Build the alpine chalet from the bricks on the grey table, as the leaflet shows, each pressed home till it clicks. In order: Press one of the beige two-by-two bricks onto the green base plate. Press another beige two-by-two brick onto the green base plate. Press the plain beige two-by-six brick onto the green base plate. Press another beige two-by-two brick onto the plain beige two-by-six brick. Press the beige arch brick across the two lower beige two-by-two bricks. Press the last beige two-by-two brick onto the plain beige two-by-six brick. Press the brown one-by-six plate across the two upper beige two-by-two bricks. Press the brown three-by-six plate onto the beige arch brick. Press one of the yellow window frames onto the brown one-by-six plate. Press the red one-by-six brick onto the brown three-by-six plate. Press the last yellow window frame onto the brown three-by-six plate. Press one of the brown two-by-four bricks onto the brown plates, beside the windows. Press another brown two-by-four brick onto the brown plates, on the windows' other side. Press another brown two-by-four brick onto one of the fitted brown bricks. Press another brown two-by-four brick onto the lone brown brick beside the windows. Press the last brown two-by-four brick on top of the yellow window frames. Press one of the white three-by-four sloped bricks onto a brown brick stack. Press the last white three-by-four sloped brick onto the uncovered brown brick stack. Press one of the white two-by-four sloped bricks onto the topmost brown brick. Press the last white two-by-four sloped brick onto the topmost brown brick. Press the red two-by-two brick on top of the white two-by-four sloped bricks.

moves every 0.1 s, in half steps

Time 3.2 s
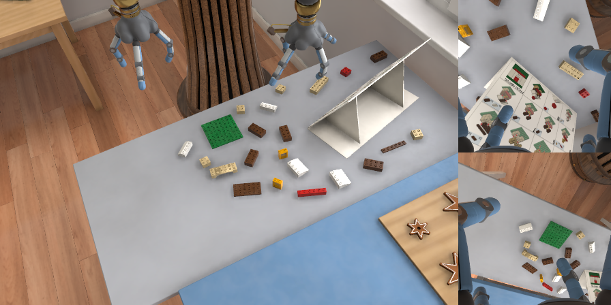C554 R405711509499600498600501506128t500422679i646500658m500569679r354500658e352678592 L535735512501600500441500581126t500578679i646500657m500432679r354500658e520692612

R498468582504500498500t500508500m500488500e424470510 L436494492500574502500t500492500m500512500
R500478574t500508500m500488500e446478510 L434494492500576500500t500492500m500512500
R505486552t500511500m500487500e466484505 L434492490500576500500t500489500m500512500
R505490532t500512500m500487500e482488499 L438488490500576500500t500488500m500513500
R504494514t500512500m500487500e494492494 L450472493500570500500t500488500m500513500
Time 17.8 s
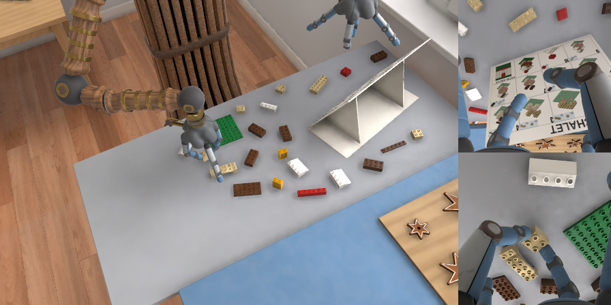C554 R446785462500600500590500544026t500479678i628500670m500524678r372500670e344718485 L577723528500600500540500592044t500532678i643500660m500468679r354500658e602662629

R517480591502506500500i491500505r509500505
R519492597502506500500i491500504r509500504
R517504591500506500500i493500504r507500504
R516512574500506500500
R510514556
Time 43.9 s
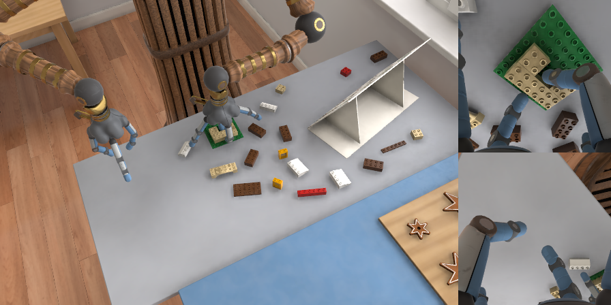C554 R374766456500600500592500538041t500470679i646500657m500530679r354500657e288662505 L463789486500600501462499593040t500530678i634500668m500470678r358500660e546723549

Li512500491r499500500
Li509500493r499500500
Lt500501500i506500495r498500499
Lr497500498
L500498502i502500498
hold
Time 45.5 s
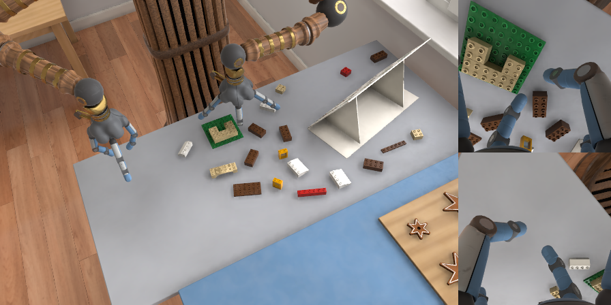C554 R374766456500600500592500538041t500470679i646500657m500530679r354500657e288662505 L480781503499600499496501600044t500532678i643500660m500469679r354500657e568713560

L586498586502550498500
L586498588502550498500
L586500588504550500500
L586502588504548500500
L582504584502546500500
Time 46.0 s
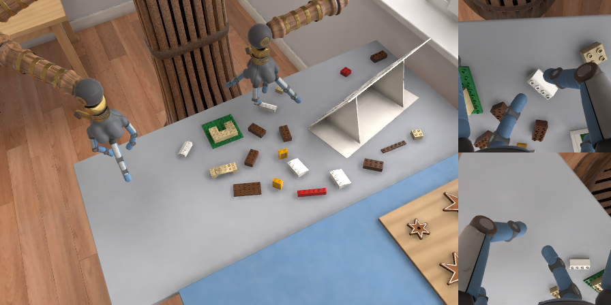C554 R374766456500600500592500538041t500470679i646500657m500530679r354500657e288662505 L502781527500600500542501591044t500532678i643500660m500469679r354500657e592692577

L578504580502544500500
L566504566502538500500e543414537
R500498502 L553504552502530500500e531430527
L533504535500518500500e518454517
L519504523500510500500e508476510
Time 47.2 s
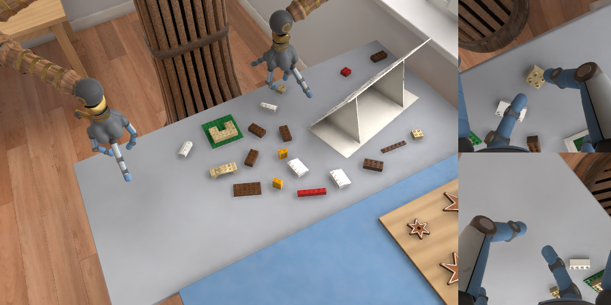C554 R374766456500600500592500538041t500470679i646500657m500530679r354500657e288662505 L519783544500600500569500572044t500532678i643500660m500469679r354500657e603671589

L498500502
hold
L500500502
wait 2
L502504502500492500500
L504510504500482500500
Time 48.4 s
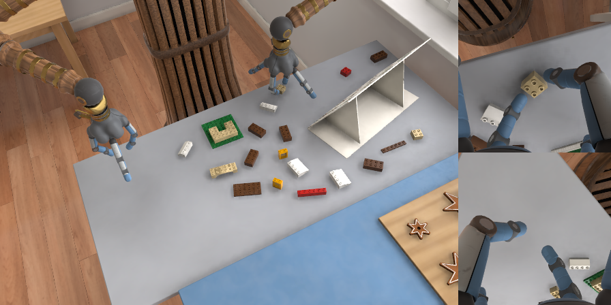C554 R374766456500600500592500538041t500470679i646500657m500530679r354500657e288662505 L520790544500600500557500582044t500532678i643500660m500469679r354500657e601678594

hold
hold
hold
Lt500496500i503500498m500505500
hold
Lt500496500m500505500
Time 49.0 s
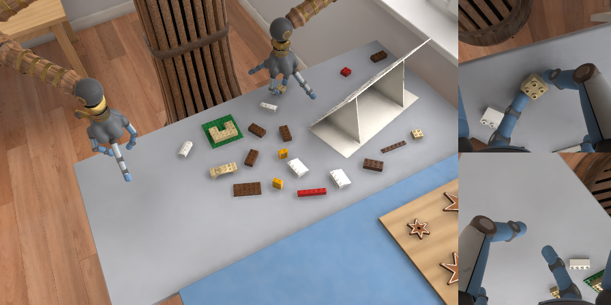C554 R374766456500600500592500538041t500470679i646500657m500530679r354500657e288662505 L520790544500600500557500582038t500529678i645500659m500472679r354500657e601678594

Lt500496500m500505500
Lt500496500m500505500
Lt500496500m500505500
Lt500496500m500505500
Lt500496498i498500502m500507496r501500501
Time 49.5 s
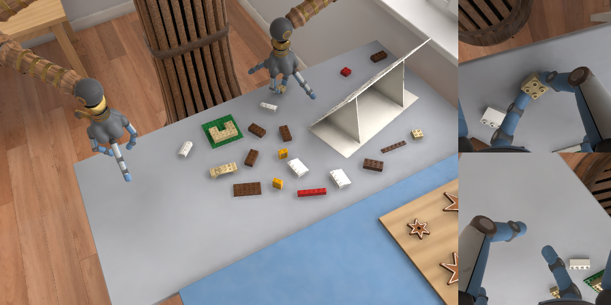C554 R374766456500600500592500538041t500470679i646500657m500530679r354500657e288662505 L520790544500600500557500582028t500524679i646500657m500477680r354500657e601678594

Lt500491495i493500506m500515492r505500504
Lt500487492i492500506m500521487r509500508
L500494502i492500506m500519489
L498482500t500486493i492500506m500520489r508500506
L490472490500504500500i492500505r508500506
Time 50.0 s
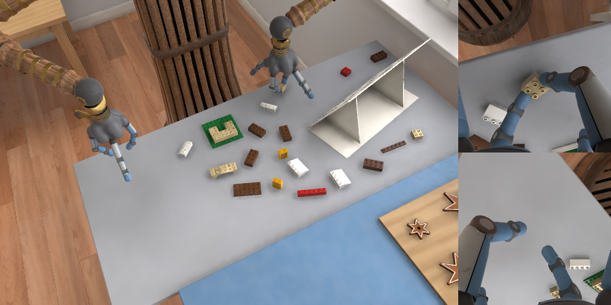C554 R374766456500600500592500538041t500470679i646500657m500530679r354500657e288662505 L520788543500600500557500582026t500524678i635500666m500478678r365500666e601678594

L475466475500508500500i492500505r508500506
L457466457500514500500i492500505r508500505
L442472438500520500500i492500505r504500503
L430478426500524500500i492500505
L424482420500524500500i491500504r502500501
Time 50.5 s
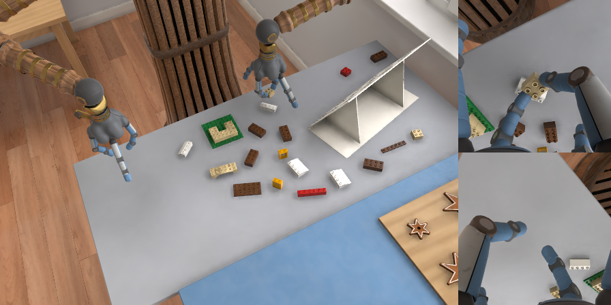C554 R374766456500600500592500538041t500470679i646500657m500530679r354500657e288662505 L505780528500600501570499571026t500524678i622500674m500478678r371500671e597680573

L422488420498524500500i492500504r500500499
L424494420498526502500
L424498420498526502500e439508392
L424498420498526500500
L426496422498524500500
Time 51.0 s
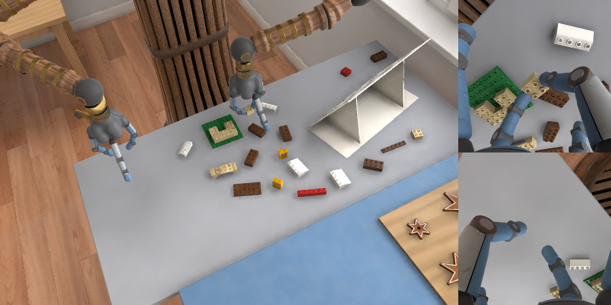C554 R373766456500600500592500538041t500470679i646500657m500530679r354500657e288662505 L484779505501600501585499552026t500524678i616500677m500478678r377500675e581684542

L430496426498522502500
L440500436498520502500
L453504449498518502500
L469508465498512502500
L483510481498506500500e479500477
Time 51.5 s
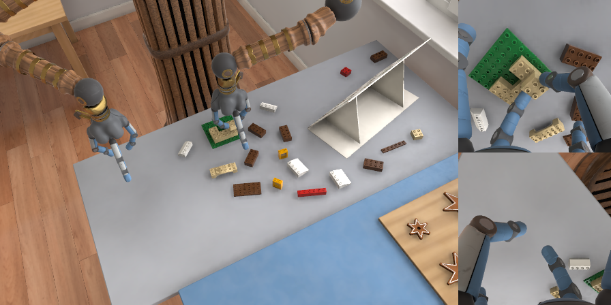C554 R373766456500600500592500538041t500470679i646500657m500530679r354500657e288662505 L471781490500600501592500538026t500524678i616500677m500478678r377500675e566685526

L492508494e488498488
hold
L500500502498500502500
hold
hold
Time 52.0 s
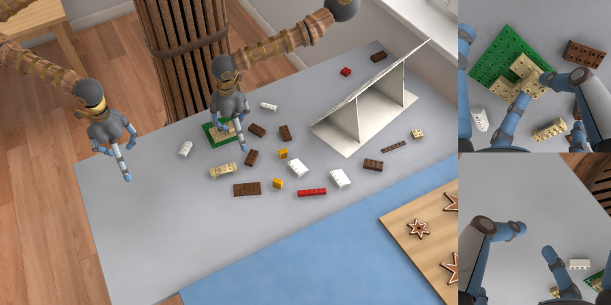C554 R373766456500600500592500538041t500470679i646500657m500530679r354500657e288662505 L470782489500600500593500538026t500524678i616500677m500478678r377500675e565685525

L500506502500500498500
L500514502500500496500
L500512502
L502508502
L502512502
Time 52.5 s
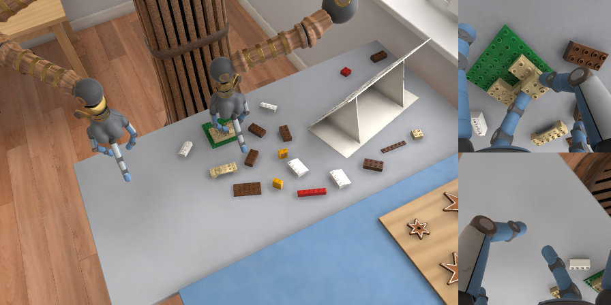C554 R373766456500600500592500538041t500470679i646500657m500530679r354500657e288662505 L470784489502600500593498538025t500523678i616500677m500478678r377500675e563686524

L502518502
L502522502
L502524502
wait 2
L502510504
L502506504
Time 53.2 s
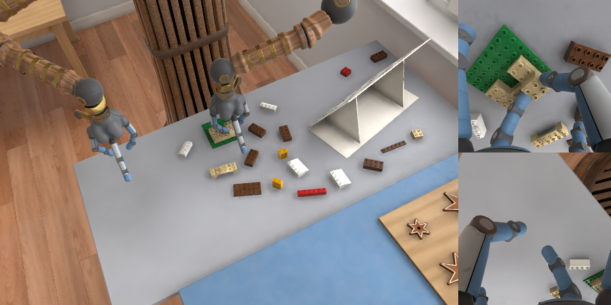C554 R373766456500600500592500538041t500470679i646500657m500530679r354500657e288662505 L470785489502600500593498538025t500524678i616500677m500479677r377500675e563687524

L502502504
L502500504
L502500504
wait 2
Lt500493497m500510495r497500498
L500500502t500500499m500501500r499500500
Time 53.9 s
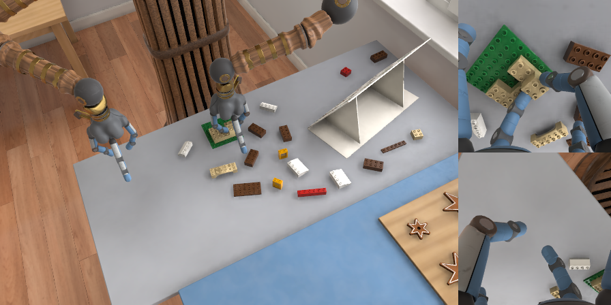C554 R373766456500600500592500538041t500470679i646500657m500530679r354500657e288662505 L470785489502600500593499538026t500524679i616500677m500478678r378500675e563687524

Lt500501500m500499500
Lt500501500m500498500
L502500504t500501500m500498500
Lt500502499i502500499m500496500
Lt500507500i516500492m500491501r488500492
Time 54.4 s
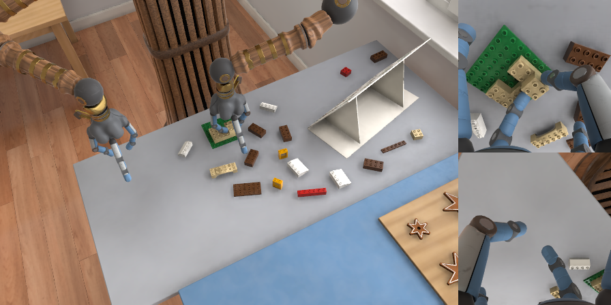C554 R373766456500600500592500538041t500470679i646500657m500530679r354500657e288662505 L470785490502600500593498538032t500527678i617500677m500475678r376500674e563687524

Lt500505500i517500491m500490501
Li520500487m500490501r483500488
Li513500490m500492501r487500490
Li512500490m500498501r493500494
Li508500494m500502500r495500495
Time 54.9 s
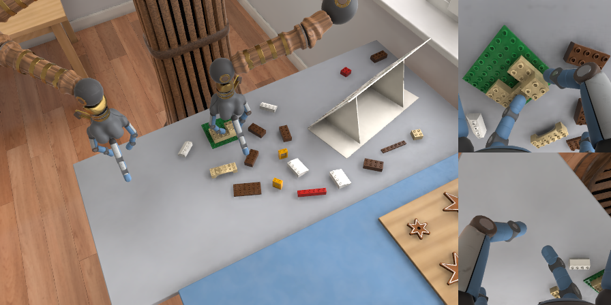C554 R373766456500600500592500538041t500470679i646500657m500530679r354500657e288662505 L470785490502600500593498538047t500532678i642500661m500465679r358500661e563687524

L500498502i505500496m500503500
Li502500498r497500497
L502496502
L502496502
L500492502
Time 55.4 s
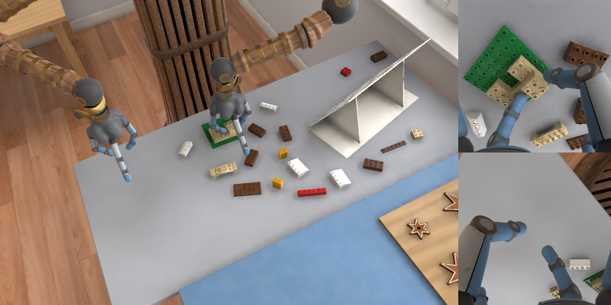C554 R373766456500600500592500538041t500470679i646500657m500530679r354500657e288662505 L470784490502600500593498538044t500532678i645500658m500468678r355500658e563687524

L500484502
L500474494500492500500
L499466480500480500500
L493468462500464500500e486500488
L490482446500446500500e474514487
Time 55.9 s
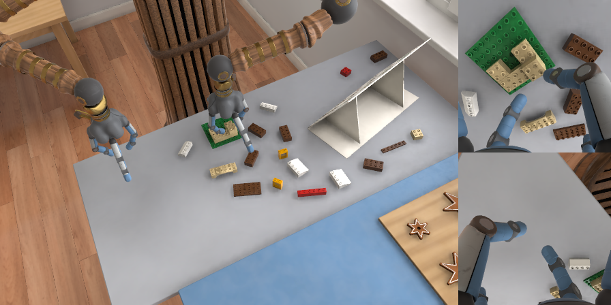C554 R373766456500600500592500538041t500470679i646500657m500530679r354500657e288662505 L469777483501600501583498556044t500532678i646500657m500468678r355500658e562686523

L488496434498434500500e464530489
L486506426498426500500e458536491
L486508424498424500500e454534489
L486508424496424502500e450530487
L486510426496426502500e450528487
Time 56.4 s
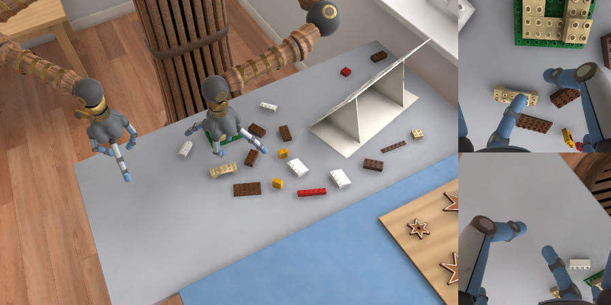C554 R373766456500600500592500538041t500470679i646500657m500530679r354500657e288662505 L465779462501600501526499596044t500532678i646500657m500468678r355500658e551694520

L488510428496430500500e448522485
L488510438496438500500e452516485
L489508450496450502500
L493506464496464502500
L499504476496478500500
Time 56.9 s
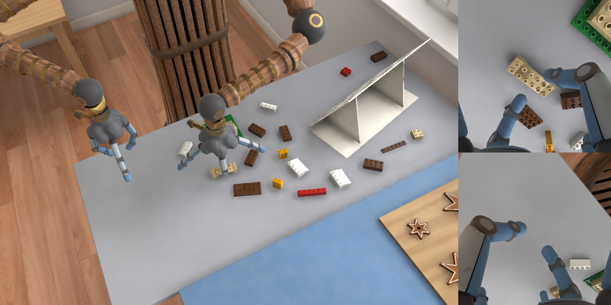C554 R373766456500600500592500538041t500470679i646500657m500530679r354500657e288662505 L462782448500600501479499598044t500532678i646500657m500468678r355500658e540698517

L500504490498488500500
hold
hold
L500498502
hold
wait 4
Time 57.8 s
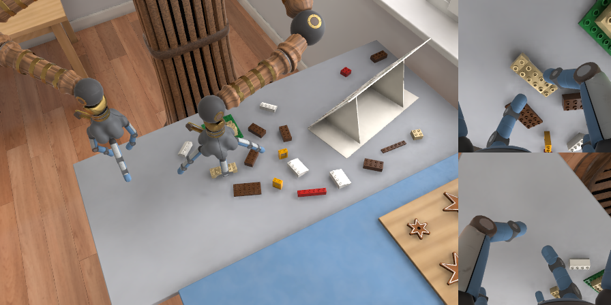C554 R373766456500600500592500538041t500470679i646500657m500530679r354500657e288662505 L462782447500600500475500597044t500532678i646500657m500468678r355500658e539699516

L502506502
L502516502
L500528504
L500534504
L502530502e492506500
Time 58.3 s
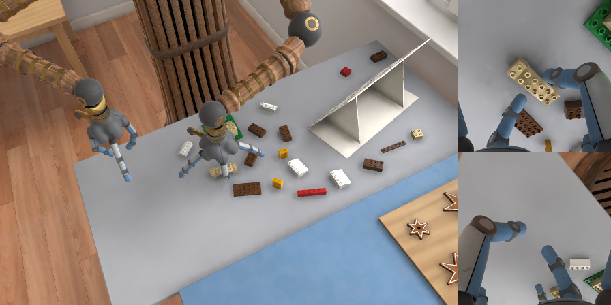C554 R373766456500600500592500538041t500470679i646500657m500530679r354500657e288662505 L462789447500600501475499597044t500532678i646500657m500468678r355500658e537701517

L502518502
L502506502
hold
hold
L500498504t500498500m500502500
Lt500496500m500504500
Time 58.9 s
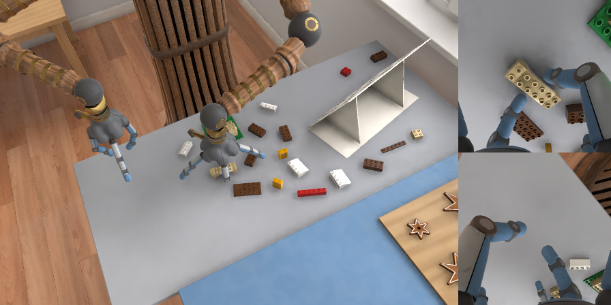C554 R373766456500600500592500538041t500470679i646500657m500530679r354500657e288662505 L462791447500600500475500597044t500531678i646500657m500468679r355500658e537702517

Lt500496500m500504500
Lt500496500m500504500
Lt500496500m500504500
Lt500496500m500504500
Lt500496500m500505500
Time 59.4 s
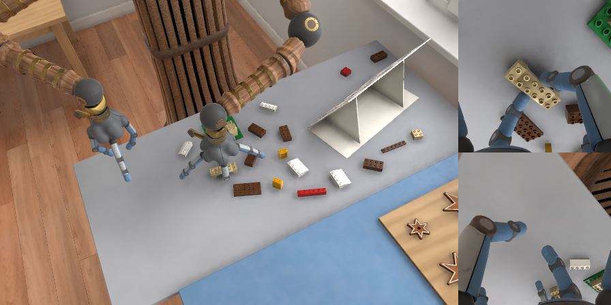C554 R373766456500600500592500538041t500470679i646500657m500530679r354500657e288662505 L462791447500600500475500597031t500525679i646500657m500474679r355500658e537702517

Lt500496500m500505500
Lt500499499m500502499
Lt500498498i497500503m500504497r504500504
Li495500504r505500505
L502496496t500495499i494500505m500506498r507500506
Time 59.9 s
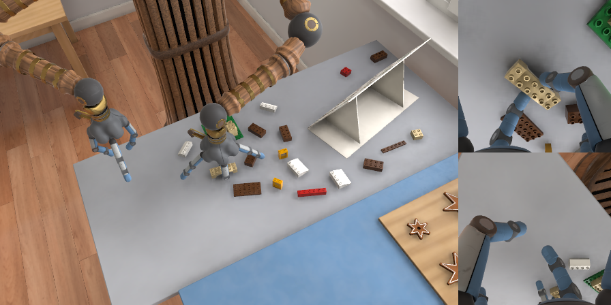C554 R373766456500600500592500538041t500470679i646500657m500530679r354500657e288662505 L462791447500600500475500597028t500524678i642500660m500476678r358500661e537702517

L506494490i493500505m500505499r506500505
L511494482
L513498476i495500504r503500502
L511500478
L508502488t500497498i497500503m500506497r502500501
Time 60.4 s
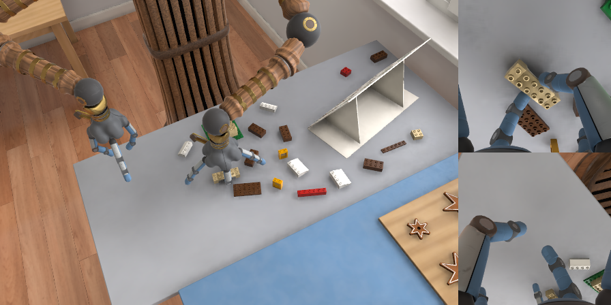C554 R373766456500600500592500538041t500470679i646500657m500530679r354500657e288662505 L464790441500600501475499597028t500523679i635500666m500475679r364500666e535700516

Li496500503r503500502
L502500502498500500500r504500502
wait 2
Lt500497499m500504498
Lt500499500m500501500
Lt500501500m500499500r499500500
Lt500501500m500499500
Lt500502500m500498500
Lt500503500m500497500
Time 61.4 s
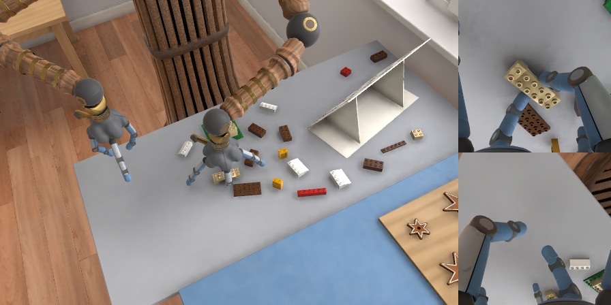C554 R373766456500600500592500538041t500470679i646500657m500530679r354500657e288662505 L465791441500600500475500597031t500525679i632500668m500474679r367500668e535700516

Lt500506500i503500498m500494500r498500498
L500498502t500506500i508500494r492500494
Li511500492r490500492
Li510500493r491500493
L502496502i506500495r494500495
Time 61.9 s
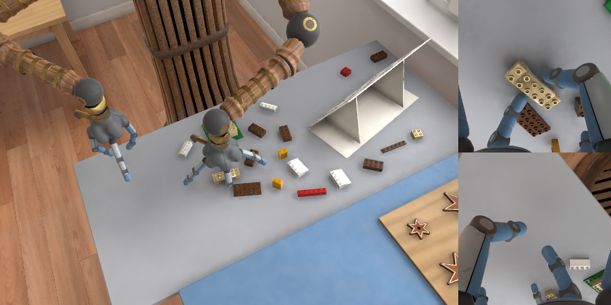C554 R373766456500600500592500538041t500470679i646500657m500530679r354500657e288662505 L464791441500600500475500597043t500532679i643500660m500469679r359500661e535700516

L502488502i503500497r496500497
L500478502i503500497
L500474502
L500478502
L502486502i505500496
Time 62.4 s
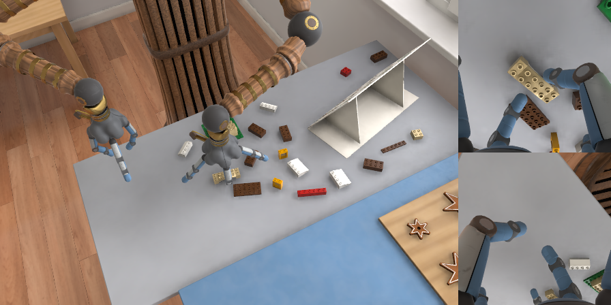C554 R373766456500600500592500538041t500470679i646500657m500530679r354500657e288662505 L464786441500600500475500597044t500532679i643500660m500468679r355500658e536699515

Le498492494
Li502500498r499500500
hold
L500500504
hold
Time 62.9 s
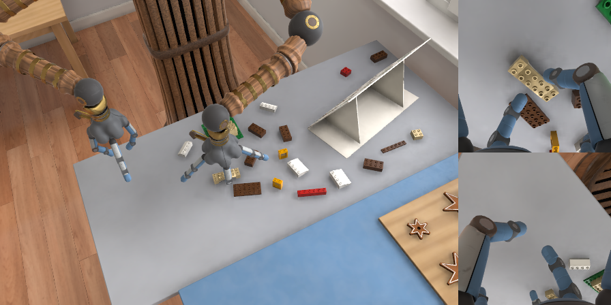C554 R373766456500600500592500538041t500470679i646500657m500530679r354500657e288662505 L464786441500600500475500597044t500532679i646500657m500468679r354500658e537698515

hold
L500500504
hold
hold
hold
L502486504500502500500t500505500m500495500
